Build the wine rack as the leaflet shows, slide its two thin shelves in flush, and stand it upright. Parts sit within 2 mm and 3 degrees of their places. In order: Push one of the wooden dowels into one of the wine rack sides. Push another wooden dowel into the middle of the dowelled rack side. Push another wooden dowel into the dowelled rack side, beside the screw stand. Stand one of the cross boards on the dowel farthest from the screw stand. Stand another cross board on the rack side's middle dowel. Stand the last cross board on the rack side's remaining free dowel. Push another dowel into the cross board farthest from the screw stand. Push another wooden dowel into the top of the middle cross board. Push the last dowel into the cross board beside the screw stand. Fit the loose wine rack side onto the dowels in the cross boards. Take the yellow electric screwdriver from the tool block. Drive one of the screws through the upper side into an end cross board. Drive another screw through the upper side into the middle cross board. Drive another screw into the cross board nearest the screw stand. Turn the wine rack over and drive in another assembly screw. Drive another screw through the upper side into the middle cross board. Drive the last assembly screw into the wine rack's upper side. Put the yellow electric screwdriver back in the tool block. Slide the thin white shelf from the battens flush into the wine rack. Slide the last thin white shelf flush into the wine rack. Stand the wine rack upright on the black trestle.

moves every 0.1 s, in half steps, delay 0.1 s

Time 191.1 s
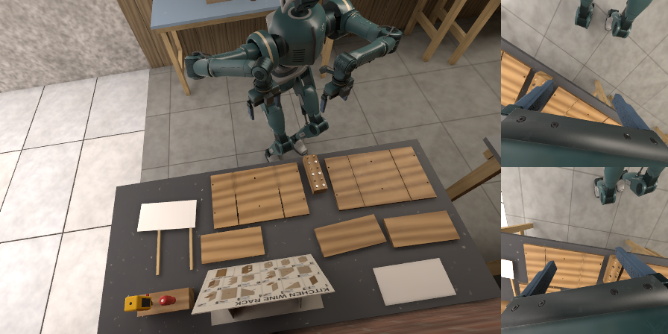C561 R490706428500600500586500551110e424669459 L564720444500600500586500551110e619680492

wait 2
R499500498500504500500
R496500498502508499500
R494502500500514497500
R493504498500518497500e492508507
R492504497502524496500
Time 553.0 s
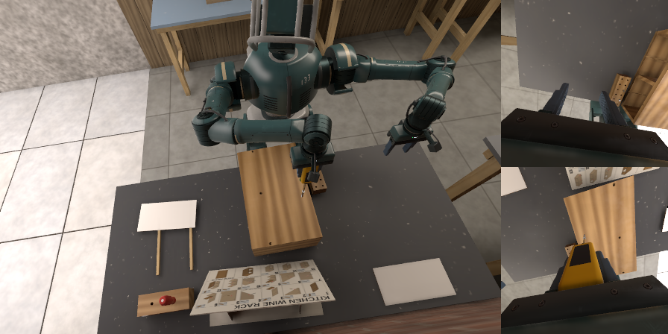C561 R520679340500600500401500487042e450643362 L602700370498600499401498485058e641668432

R430502415498498501500
R432508416
R433514415
R433524415
R436530421
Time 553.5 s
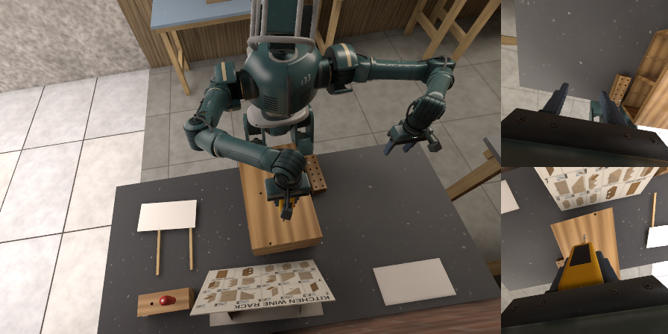C561 R503681318499600500401499486042e444647360 L602700370498600499401498485058e641668432

R452534439
R470534463
R487522482
hold
hold
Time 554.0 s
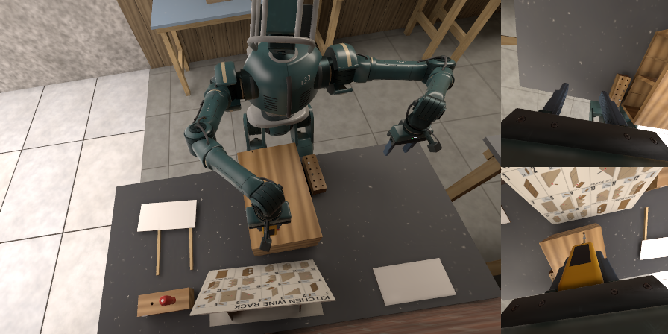C561 R492689304499600500401499486042e443652359 L602700370498600499401498485058e641668432

hold
hold
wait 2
R502504499
R503510495
R502512496
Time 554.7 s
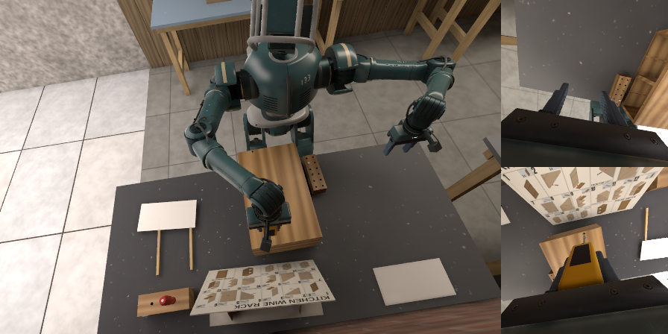C561 R492690304499600500401499486042e443652359 L602700370498600499401498485058e641668432

R502508499
R500508500
R500510500
R500514500
R500514500
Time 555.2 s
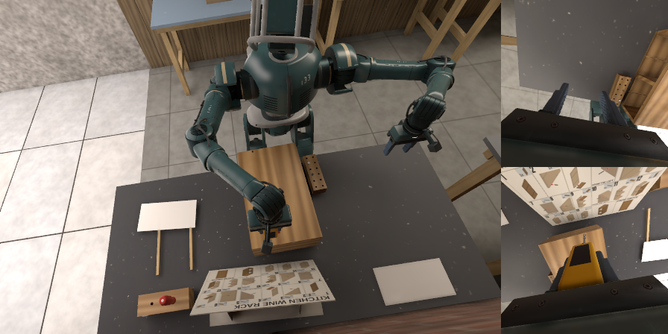C561 R492693303499600500401499486042e443653358 L602700370498600499401498485058e641668432

R498514501
R498514501
R500512500
R500510500
hold
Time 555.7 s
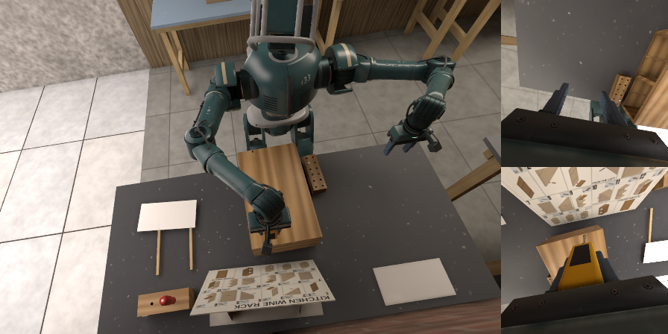C561 R492697303499600499401499486042e442655358 L602700370498600499401498485058e641668432

hold
hold
R500510500
R500514500500502500500
R500520500
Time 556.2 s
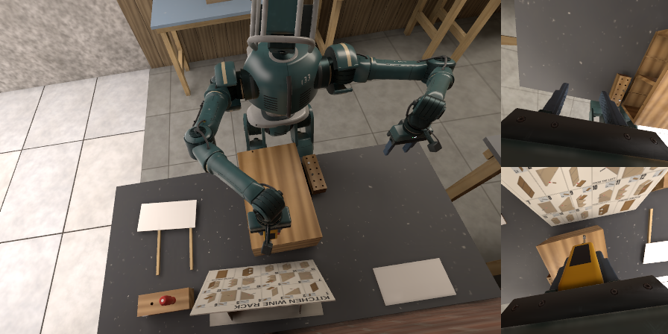C561 R492697303500600499401499485042e442655358 L602700370498600499401498485058e641668432

R499526498
R500532497
R500534497
R499536496
R499536496
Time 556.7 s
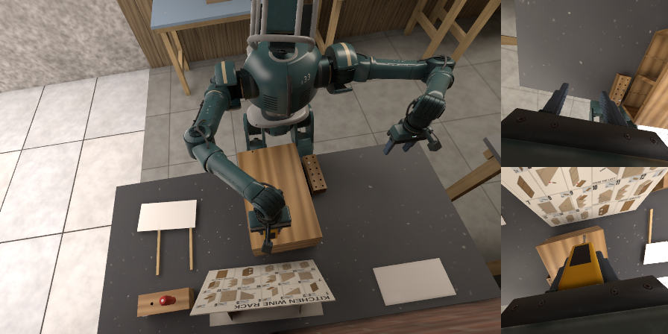C561 R492697303499600498401499485042e442655358 L602700371498600498401498485058e641668432

R499538496
hold
R499536496
R499536496
R499538496
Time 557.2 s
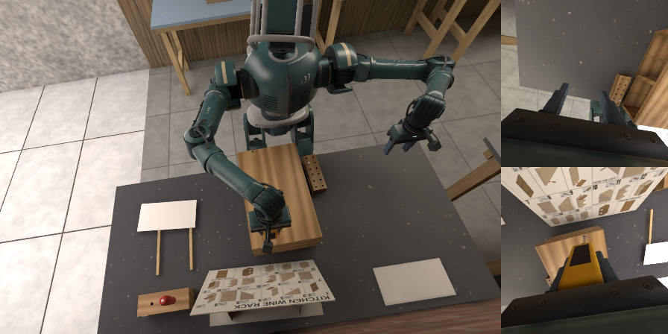C561 R492698303499600498401499485042e441656358 L602700371498600498401498485058e641668432

hold
hold
R499536496
R499538496
hold
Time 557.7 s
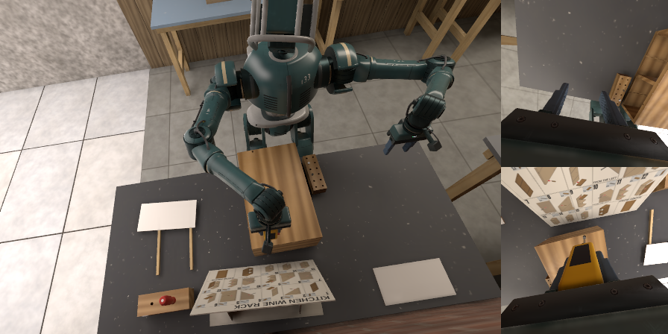C561 R492699303499600498401499484042e441656358 L602700371498600498401498485058e641668432

R499538496
hold
R499538496
hold
R500538494
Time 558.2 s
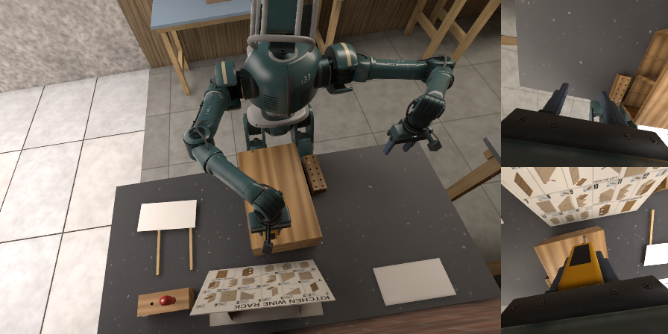C561 R492700303499600498401499484042e441657358 L602700371498600498401498485058e641668432

hold
R499538496
R499538496
R499538496
hold
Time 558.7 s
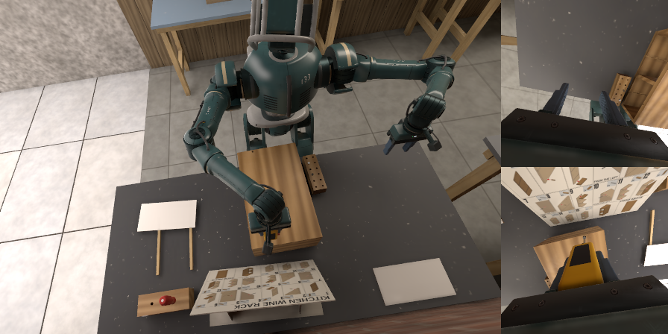C561 R492700303499600498401499484042e441657358 L602700371498600498401498485058e641668432

R499538496
R499538496
R499538496
R499538496
R499538496
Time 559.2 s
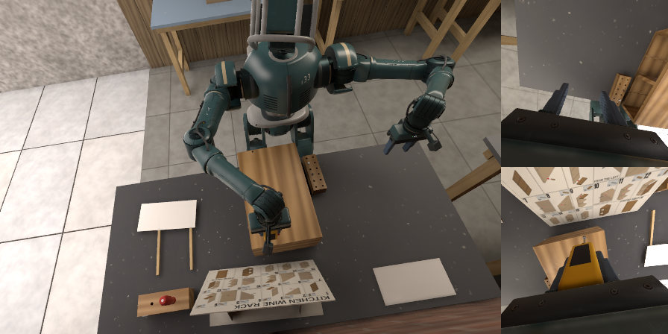C561 R492701303499600498401499483042e441657358 L602700371498600498401498485058e641668432

R499538496
R499540496
hold
hold
R499538496
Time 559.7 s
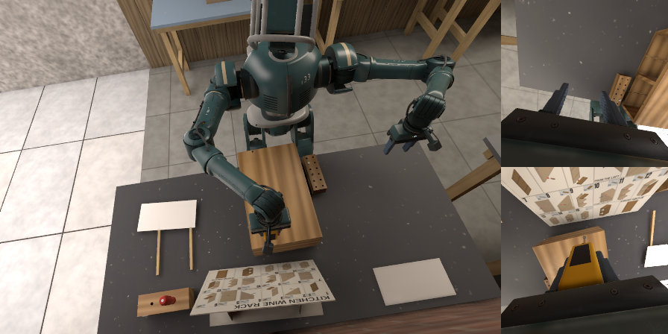C561 R492702303499600498401499483042e441658358 L602700371498600498401498485058e641668432

R499540496
hold
hold
R499538496
R499540496
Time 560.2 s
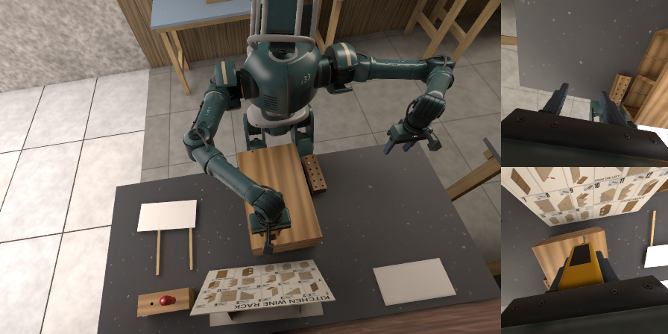C561 R492702303499600498402499483042e440658358 L602700371498600498401498485058e641668432

hold
hold
R499538496
R499540496
hold
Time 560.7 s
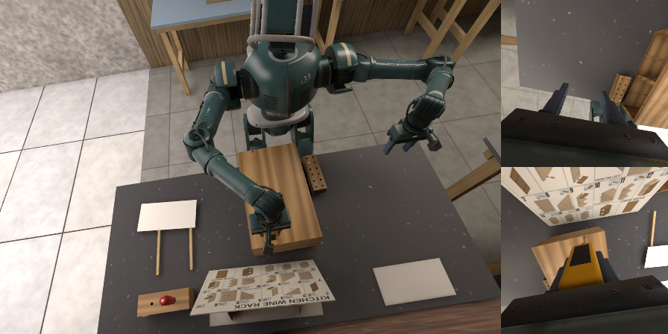C561 R492703303499600498402499482042e440658358 L602700371498600498401498485058e641668432

hold
R498538494
R499538496
R499538496
R499538496
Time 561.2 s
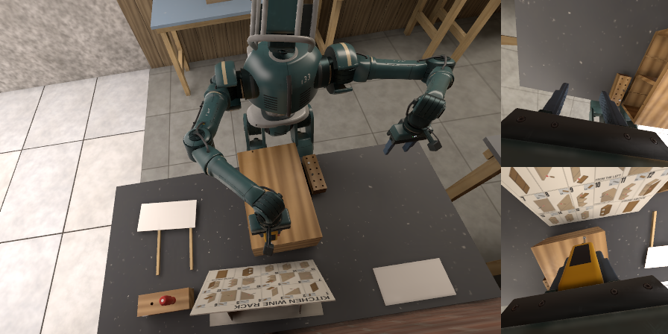C561 R492703303499600498402499482042e440659357 L602700371498600498401498485058e641668432

R499540496
hold
hold
R498538494
hold
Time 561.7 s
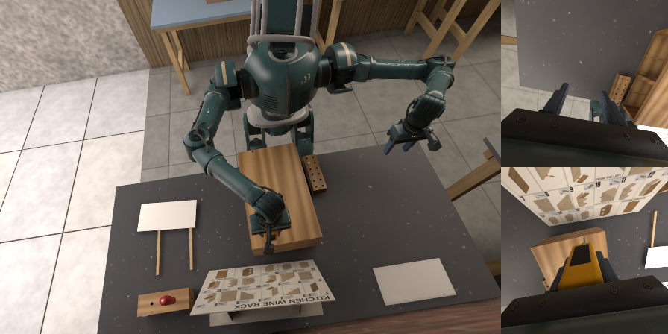C561 R492704304499600498402499482042e440659357 L602700371498600498401498485058e641668432

hold
R499536496
hold
hold
R499534496503508500500
R499532496503502500500
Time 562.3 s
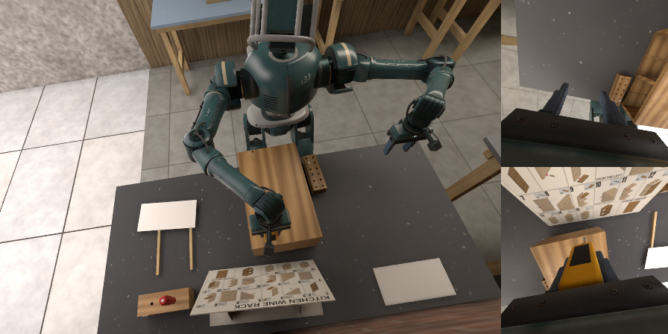C561 R492704303499600498402499481042e440659357 L602700371498600498401498485058e641668432

R499524496
R499516496502500499500
R499506496
R499496498502500499500
R499480498
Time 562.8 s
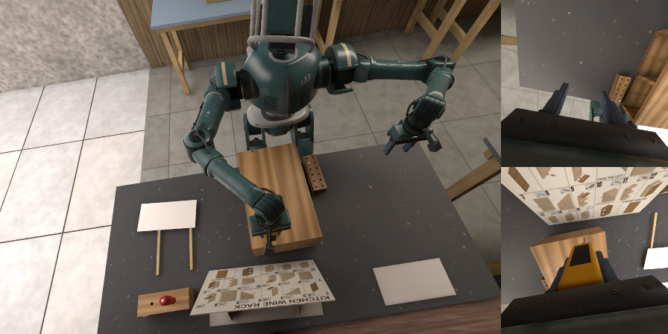C561 R492704303499600499402499480042e440659357 L602700371498600499401498485058e641668432

R500462500
R508456512
R518464530
R533476556
R549484580500502500500
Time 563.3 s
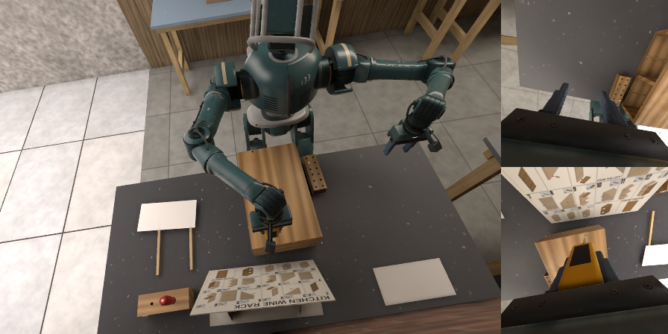C561 R494697305499600499402499480042e441655358 L602700370498600499401498485058e641668432

R556490594500504500500
R557490596
R557490596502504499500
R559490597
R559490597
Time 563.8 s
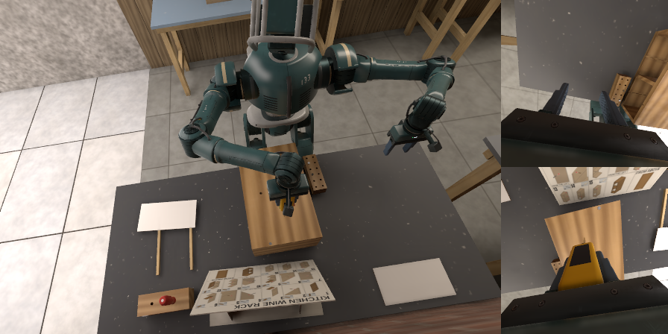C561 R507694328500600499402499482042e439652359 L602700370498600499401498485058e641668432

R557488596500502500500
R557490596500504500500
R557494596503504500500
R556506594
R556520592502502499500
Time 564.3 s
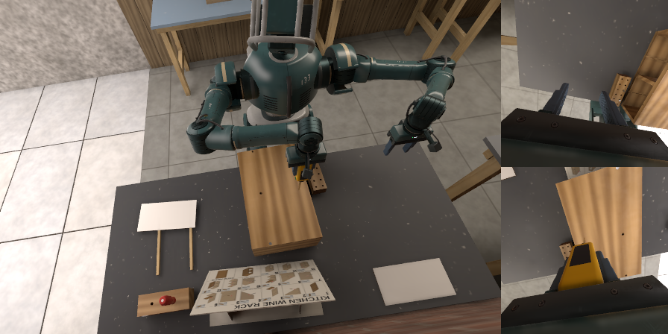C561 R522692353499600499401499485042e447648359 L602700370498600499401498485058e641668432

R550542584
R546560577500502500500e550508499
R542574569e552516499
R540580564
R534582558
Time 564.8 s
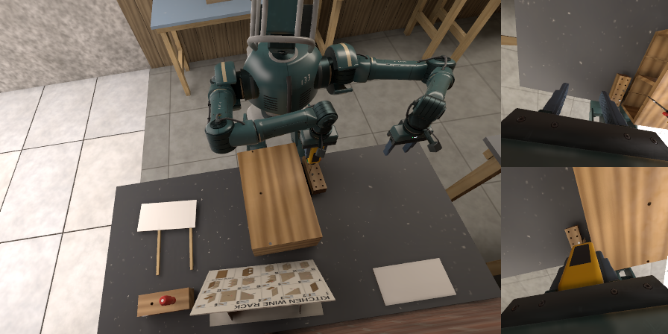C561 R534704375499600499401499487042e461649359 L602700370498600499401498485058e641668432

R529580549
R518568532
R508550515
R503526503
R500508500
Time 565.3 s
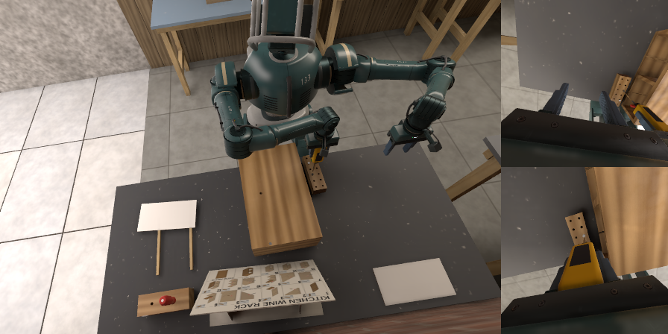C561 R540723385500600499401500487042e470657359 L603700370498600499401498485058e641668432

hold
hold
hold
R500502494
R501506489
R501508492
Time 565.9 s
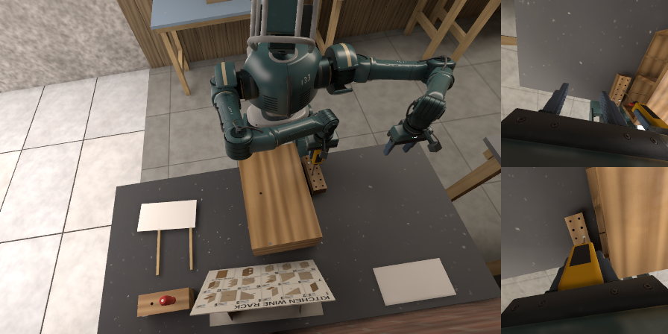C561 R541725385500600499401500486042e470658359 L602700370498600499401498485058e641668432

R500508497
R498508501
R498506501
R500506500
R500506500
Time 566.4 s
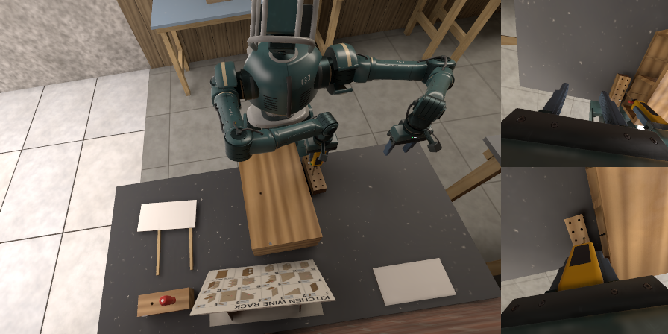C561 R541727384500600499401500486042e470660359 L602700370498600499401498485058e641668432

R500508500
hold
hold
hold
hold
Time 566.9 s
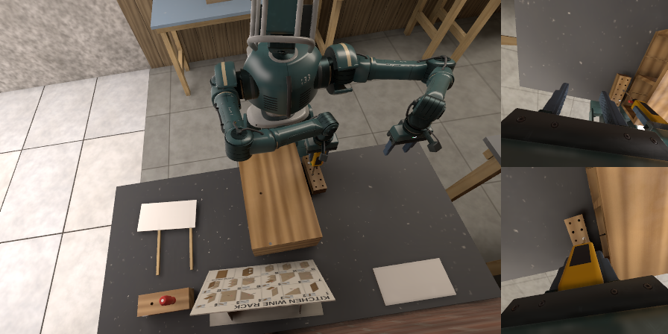C561 R541727384500600499401500486042e470660359 L602700370498600499401498485058e641668432

hold
hold
hold
hold
hold
